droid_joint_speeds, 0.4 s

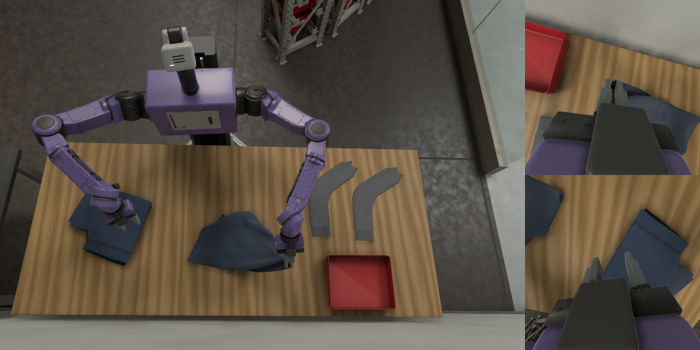R joints 125 62 66 110 -51 -93 53, 516 -252 982, 24 9 -97, 35 -94 0, 44. L joints 109 53 74 83 -81 -67 52, 698 331 990, 63 0 -78, 0 -100 0, 8. Torso joints 669. Base. Camera 792 180 2274, -32 6 -94, 7 100 4

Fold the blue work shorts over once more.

[0.00, 0.00, 0.00, 0.00, -0.01, 0.01, 0.00, 0.53, 0.12, 0.08, 0.11, 0.26, -0.13, -0.09, 0.22, 0.95, 0.002, 0.000, 0.000, 0.000]
